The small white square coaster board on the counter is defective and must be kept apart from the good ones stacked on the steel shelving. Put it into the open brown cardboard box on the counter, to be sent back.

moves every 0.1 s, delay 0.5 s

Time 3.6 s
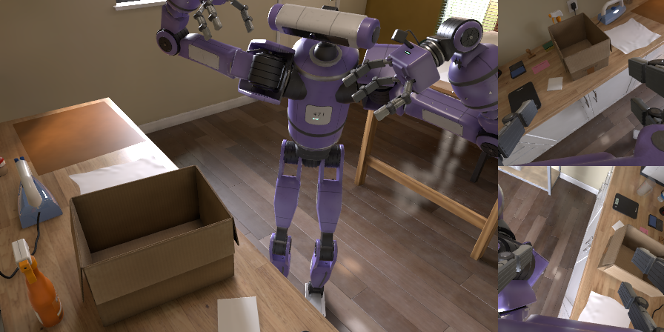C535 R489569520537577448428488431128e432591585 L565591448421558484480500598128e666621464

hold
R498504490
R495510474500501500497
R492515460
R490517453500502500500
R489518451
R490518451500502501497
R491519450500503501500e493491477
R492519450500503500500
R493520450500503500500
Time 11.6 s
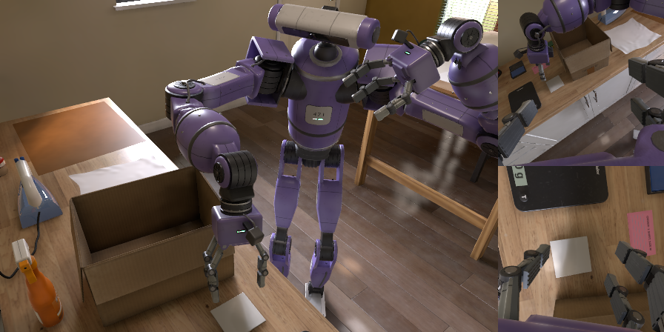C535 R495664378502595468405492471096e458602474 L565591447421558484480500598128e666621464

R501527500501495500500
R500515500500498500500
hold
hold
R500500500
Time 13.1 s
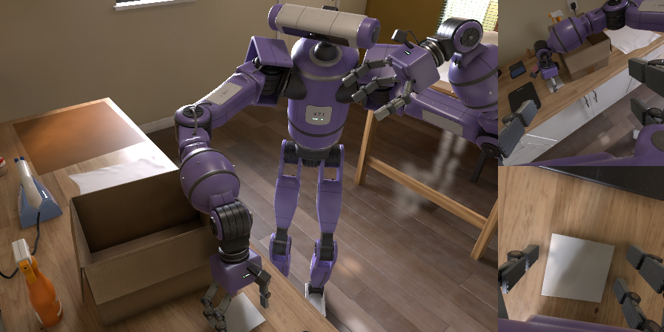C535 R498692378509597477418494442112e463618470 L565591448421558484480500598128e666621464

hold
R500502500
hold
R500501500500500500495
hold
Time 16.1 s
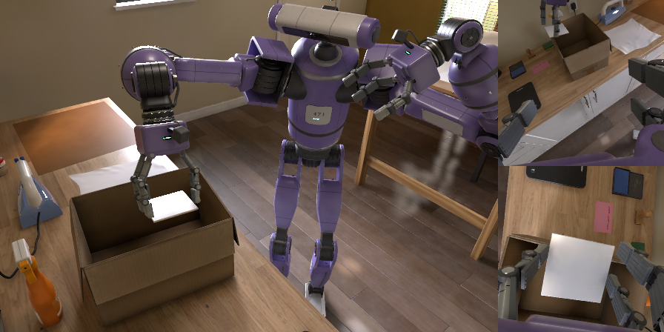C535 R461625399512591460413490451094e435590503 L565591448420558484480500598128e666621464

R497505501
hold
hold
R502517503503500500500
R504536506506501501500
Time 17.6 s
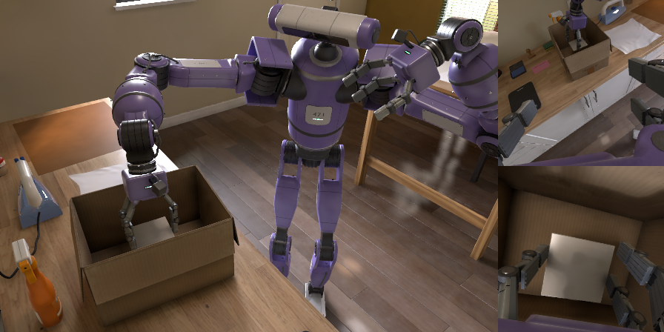C535 R442663416507597475412494454094e428597515 L565591448421558484480500598128e666621464

R500516500
R499512501
R500506500
hold
hold
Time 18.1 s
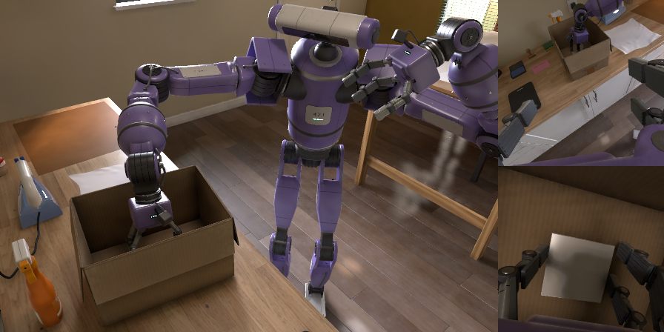C535 R442685416507597476412495454094e428605512 L565591448421558484480500598128e666621464

hold
R500501500500500500513
hold
hold
hold
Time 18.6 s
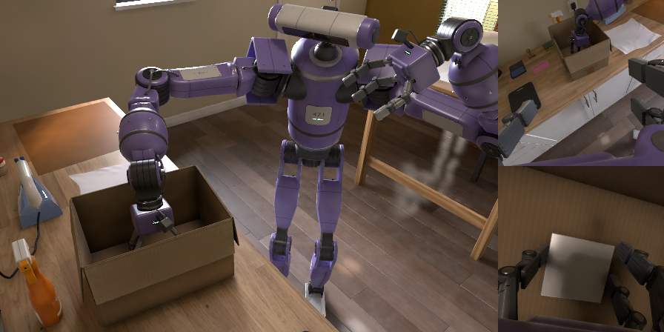C535 R442690416506597476412494454094e428607512 L565591448421558484480500598128e666621464

hold
hold
R500490500
R500473500
R500459500e500480504
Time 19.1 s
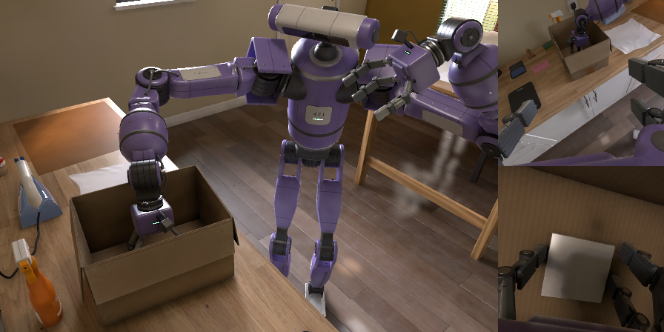C535 R442691416506597476412494454105e428607512 L565591448421558484480500598128e666621464

R500452500500500500503e500481505
R500450500500500500504e500483505
R499451500
R499449497498500500510
R498451496496499499500
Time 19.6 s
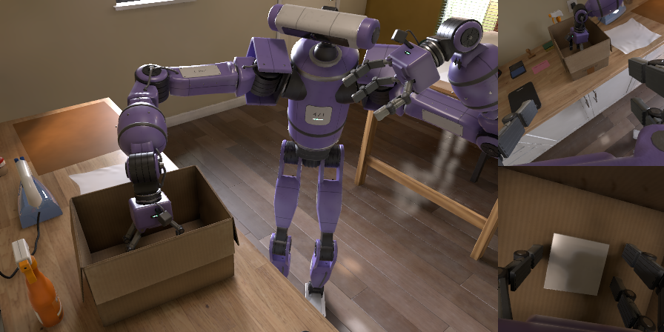C535 R442683416506597476412494454107e428605513 L565591447421558484480500598128e666621464

R497450495495499498506
R498450495494500498500
R501451500493500499505
R505452509494499499500
R510457517496499499500
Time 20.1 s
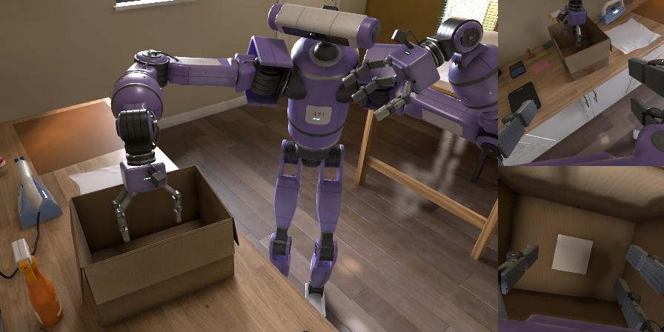C535 R442655415506596473412493454117e428596515 L565591447420558484480500598128e666621464

R513467524
R511479521499500500500
R506491510
hold
hold
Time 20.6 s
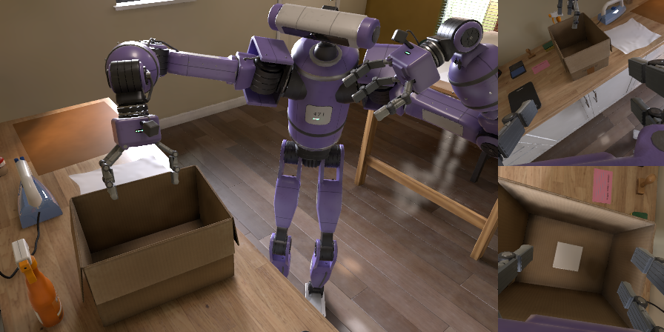C535 R443627417510592463412490454126e427589521 L565591447420558484480500598128e666621464

hold
hold
hold
hold
hold
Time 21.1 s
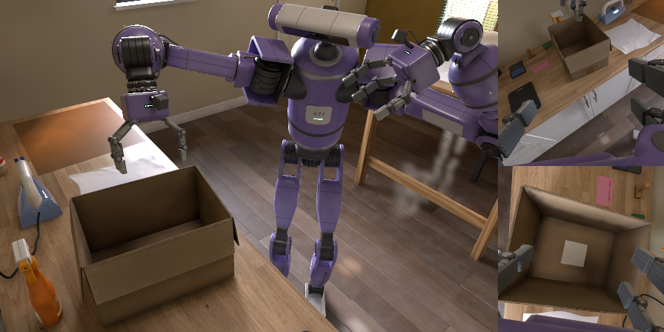C535 R446620424510592461412490454126e426586528 L565591447420558484480500598128e666621464

hold
hold
hold
hold
hold
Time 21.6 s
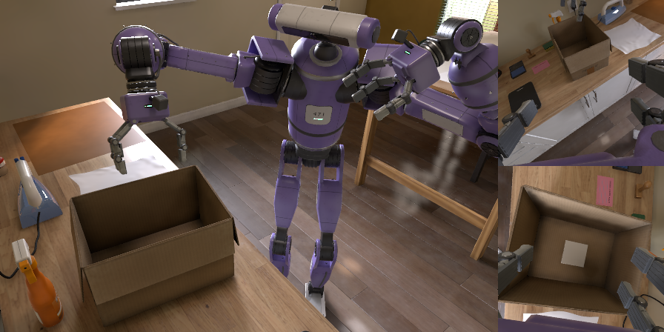C535 R446620424510592461412490454126e426586528 L565591448421558484480500598128e666621464

hold
hold
hold
hold
hold
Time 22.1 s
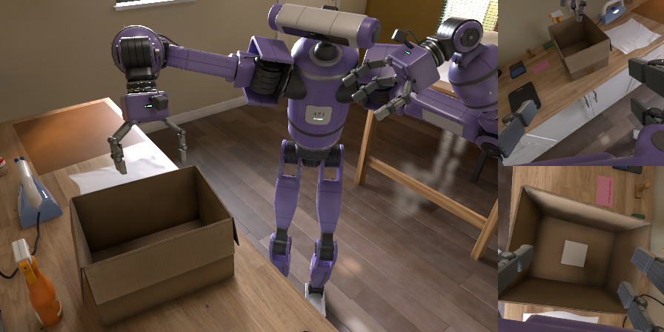C535 R446620424510592461412490454126e426586528 L565591448421558484480500598128e666621464

hold
hold
hold
hold
hold
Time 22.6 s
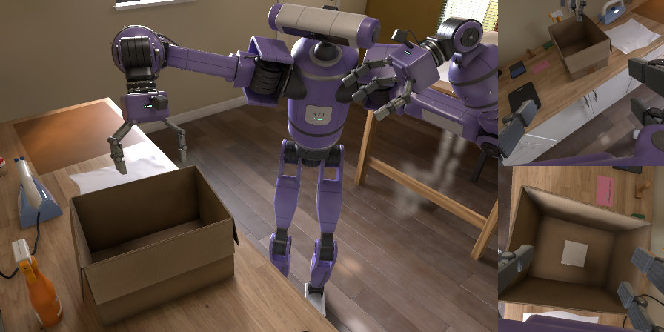C535 R446620424510592461412490454126e426586528 L565591448421558484480500598128e666621464

done
